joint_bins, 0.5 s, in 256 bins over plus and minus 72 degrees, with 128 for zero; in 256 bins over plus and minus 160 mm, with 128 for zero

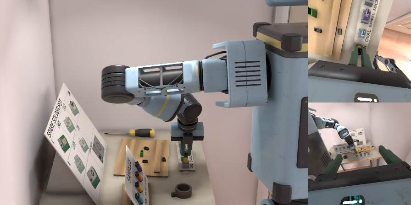R joints 7 14 13 143 -85 85 -38, 277 -126 351, 20 97 -10, 98 -19 7, 110. L joints 76 75 -111 134 41 -59 -114, 283 311 68, 25 -5 -97, -14 -99 1, 11. Torso joints 520. Base. Camera -1276 701 955, 90 -16 -40, -17 -99 1

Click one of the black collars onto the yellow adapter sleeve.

128 128 128 128 128 128 128 255 127 128 128 128 127 128 129 0 128 128 128 128
